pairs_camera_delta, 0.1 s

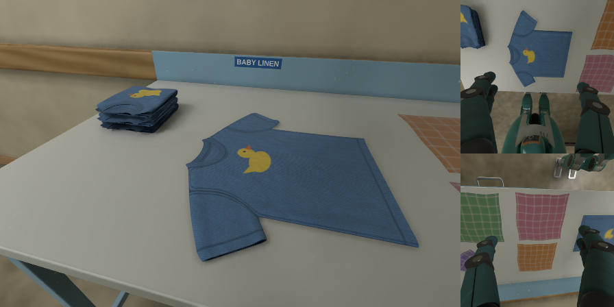R 521 -56 -1, -10 76 65, -98 -18 7, 126, tips 0 -75 146, 12 74 147, -12 74 147. L 94 -286 197, 0 82 58, 97 14 -20, 126, tips 0 75 145, 12 -74 147, -12 -74 147. Base. Head 14 35. Camera 1053, 0 -81 -58

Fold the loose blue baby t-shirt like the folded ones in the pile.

R: position x=-9 y=+15 z=+22 rotation rx=+1.5 ry=-5.5 rz=-0.9 | L: position x=+0 y=-1 z=-1 rotation rx=+0.1 ry=+0.0 rz=+0.0 | base forward=+0 left=+0 turn_left=+0.0
